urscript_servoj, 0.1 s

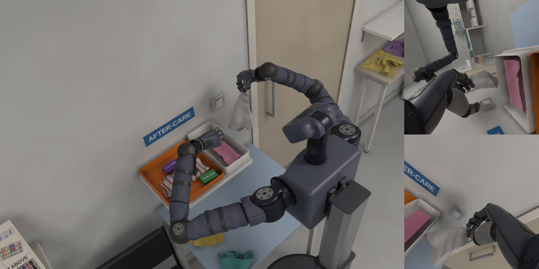R joints 88 31 -48 105 51 -105 50, 576 -135 634, 21 1 -98, 98 4 21, 0, tips 15 41 123, 21 56 126, 4 55 125, -13 50 122, -27 53 109. L joints 72 64 -55 115 123 -51 -105, 507 131 557, 71 -50 -50, 57 82 0, 38, tips 14 -21 124, 21 -74 125, 4 -74 126, -12 -74 122, -27 -76 109. Torso joints 880. Base. Camera -460 776 1763, 60 -37 -71, -63 -77 -13
servoj([1.5338, 0.5437, -0.8455, 1.8370, 0.8919, -1.8344, 0.8803]) # right
rq_move(255) # right
set_thumb([0.015, 0.041, 0.123]) # right
set_index([0.021, 0.056, 0.126]) # right
set_middle([0.004, 0.055, 0.125]) # right
set_ring([-0.013, 0.050, 0.122]) # right
set_little([-0.027, 0.053, 0.109]) # right
servoj([1.2545, 1.1125, -0.9616, 1.9996, 2.1525, -0.8931, -1.8295]) # left
rq_move(153) # left
set_thumb([0.014, -0.021, 0.124]) # left
set_index([0.021, -0.074, 0.125]) # left
set_middle([0.004, -0.074, 0.126]) # left
set_ring([-0.012, -0.074, 0.122]) # left
set_little([-0.027, -0.076, 0.109]) # left
set_torso([0.880])
set_base([0.000, 0.000, 0.0000])

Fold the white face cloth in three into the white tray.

servoj([1.6984, 0.5060, -0.9760, 1.7435, 0.9171, -1.8329, 0.9795]) # right
rq_move(254) # right
set_thumb([0.016, 0.049, 0.120]) # right
set_index([0.020, 0.050, 0.123]) # right
set_middle([0.004, 0.052, 0.124]) # right
servoj([1.2509, 1.1126, -0.9599, 2.0001, 2.1521, -0.8929, -1.8313]) # left
rq_move(152) # left
set_thumb([0.015, -0.021, 0.124]) # left
set_little([-0.027, -0.075, 0.109]) # left
set_base([0.000, 0.000, 0.0001])
